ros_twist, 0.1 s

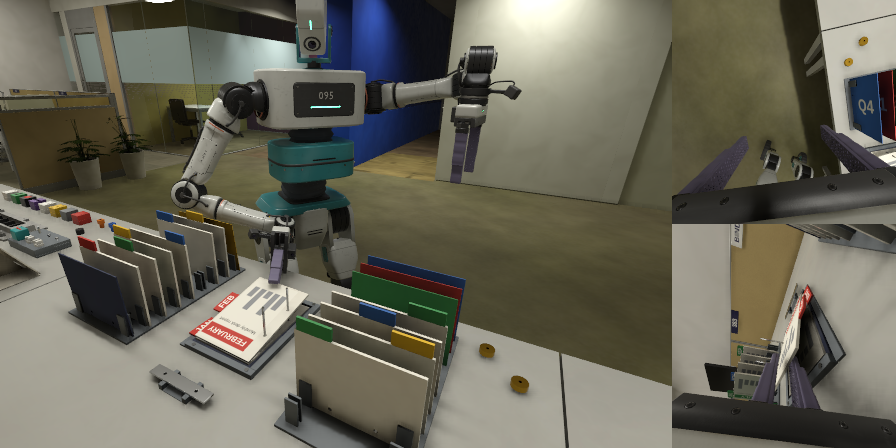R 412 -280 52, 88 -45 -16, -19 -1 -98, 19. L 521 200 302, 0 0 -100, 49 -87 0, 128. Base. Camera 1130 -510 512, -81 45 -38, 48 87 1

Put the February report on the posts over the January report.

right_twist: {linear: {x: -0.092, y: 0.033, z: 0.019}, angular: {x: 0.00, y: 0.00, z: 0.00}}
right_gripper: {position: 0.019}
left_twist: {linear: {x: 0.000, y: 0.000, z: 0.000}, angular: {x: 0.00, y: 0.00, z: 0.00}}
left_gripper: {position: 0.128}
cmd_vel: {linear: {x: 0.000, y: 0.000}, angular: {z: 0.00}}
